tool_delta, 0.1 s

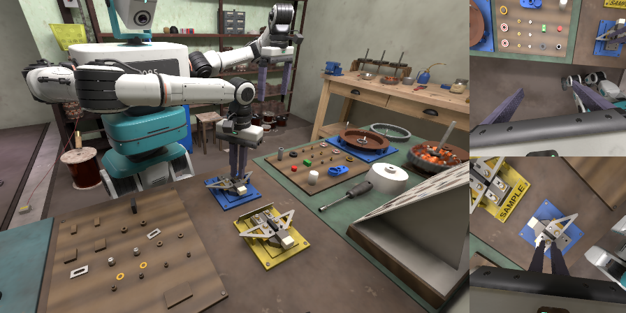R 19 402 557, 0 100 0, -88 0 48, 16. L 154 226 842, 0 100 0, -74 0 -68, 128. Base. Camera 444, 1 52 85, 100 -2 0

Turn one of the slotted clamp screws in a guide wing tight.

R501503500500500446500 B500500500
